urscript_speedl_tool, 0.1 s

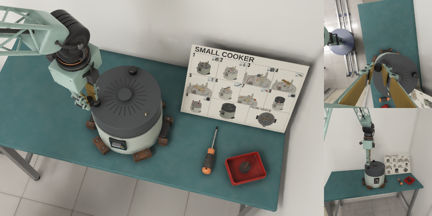R -229 1063 548, -2 100 1, 50 0 87, 29. Base. Camera 2141, 0 90 44, 100 0 0

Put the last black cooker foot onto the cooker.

speedl(in_tool([-0.226, 0.071, -0.022, 0.00, 0.00, -1.30]), a=5)
rq_move(255)
set_base([0.000, 0.000, 0.00])
